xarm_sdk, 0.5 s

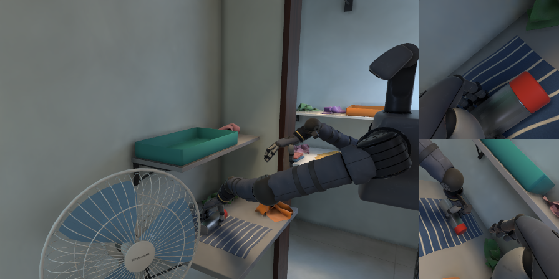R 482 -192 1032, 20 13 -97, 81 54 24, 96, tips 15 -12 123, 21 106 124, 4 106 125, -13 107 122, -28 104 102. L 692 41 784, -1 -1 -100, -100 2 1, 46, tips 16 -18 125, 20 -79 126, 4 -78 125, -13 -79 121, -28 -77 109. Base. Camera 50 1109 1419, 52 -83 -21, -85 -53 0
right.set_servo_cartesian([482.5, -192.3, 1031.6, 166.0, 0.2, 123.5])
right.set_gripper_position(850)
right.move_thumb(15.0, -12.1, 123.1)
right.move_index(21.1, 105.7, 124.2)
right.move_middle(4.0, 106.3, 125.3)
right.move_ring(-12.5, 106.7, 121.6)
right.move_little(-28.2, 104.4, 102.2)
left.set_servo_cartesian([691.8, 40.7, 784.1, 179.7, -0.3, -91.2])
left.set_gripper_position(406)
left.move_thumb(15.6, -17.7, 124.5)
left.move_index(20.2, -78.6, 125.5)
left.move_middle(4.1, -78.4, 125.4)
left.move_ring(-12.6, -78.6, 121.4)
left.move_little(-27.9, -77.4, 109.1)
base.move(0.0, 0.0, 0.0)

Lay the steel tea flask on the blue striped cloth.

right.set_servo_cartesian([482.5, -192.4, 1031.6, 166.0, 0.2, 123.5])
right.move_thumb(14.9, -12.0, 123.1)
right.move_index(21.1, 105.6, 124.3)
right.move_ring(-12.6, 106.7, 121.6)
right.move_little(-28.2, 104.3, 102.2)
left.set_servo_cartesian([692.1, 40.8, 784.1, 179.7, -0.3, -91.2])
left.set_gripper_position(532)
left.move_thumb(15.6, -7.4, 124.5)
left.move_index(20.0, -86.3, 125.5)
left.move_middle(4.1, -86.1, 125.3)
left.move_ring(-12.6, -86.1, 121.3)
left.move_little(-26.8, -86.0, 109.2)
base.move(-0.1, 0.0, 0.0)
